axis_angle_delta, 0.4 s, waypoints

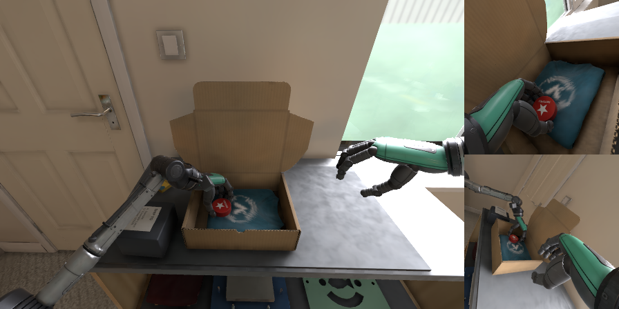R 476 -222 1030, 22 36 -91, 50 76 42, 40, tips 15 19 124, 21 74 126, 4 74 125, -13 75 122, -28 77 109. L 564 68 846, -9 -19 -98, -83 56 -4, 56, tips 15 -12 125, 21 -83 126, 4 -82 125, -13 -75 122, -27 -77 109. Base. Camera 155 6 1301, 83 6 -55, 6 -100 -1

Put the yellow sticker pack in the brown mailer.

right position: 0.0 0.0 0.0; gripper: 4.0; thumb: 0.0 0.0 0.0; index: 0.0 0.0 0.0; middle: 0.0 0.0 0.0; ring: 0.0 0.0 0.0; little: 0.0 0.0 0.0
left position: -0.2 0.1 1.4; gripper: 9.2; thumb: 0.0 1.9 0.0; index: 0.0 -2.0 0.0; middle: 0.0 -2.1 0.0; ring: 0.0 -2.6 0.0; little: 0.0 -2.4 -0.5
base: 0.0 0.0 0.0
